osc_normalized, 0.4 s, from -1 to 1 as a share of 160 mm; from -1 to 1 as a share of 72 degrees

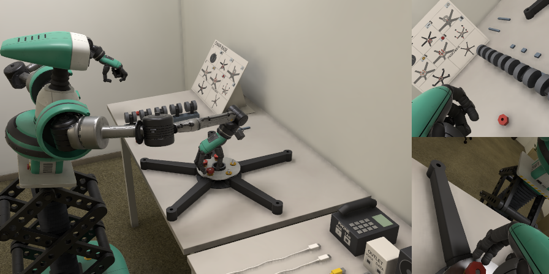R 542 -261 65, 0 0 -100, -99 15 0, 35, tips 15 22 124, 24 72 125, 6 71 125, -10 40 66, -21 39 59. L 356 462 182, 1 1 -100, -97 26 -1, 21, tips 17 -22 107, 17 -72 108, 7 -44 75, -9 -40 66, -22 -39 60. Base. Camera 16 -1617 954, 31 83 -46, 93 -37 -3

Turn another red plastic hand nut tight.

[0.003, -0.003, -0.005, 0.001, -0.005, -0.010, 0.52, 0.007, 0.052, -0.006, 0.000, -0.027, -0.006, 0.000, -0.033, -0.006, 0.000, 0.000, -0.006, 0.000, 0.000, 0.000, 0.000, 0.000, 0.000, 0.000, 0.000, 0.000, 0.56, 0.000, 0.000, 0.000, 0.000, 0.000, 0.000, 0.000, 0.000, 0.000, 0.000, 0.000, 0.000, 0.000, 0.000, 0.000, 0.000, 0.000, 0.000]
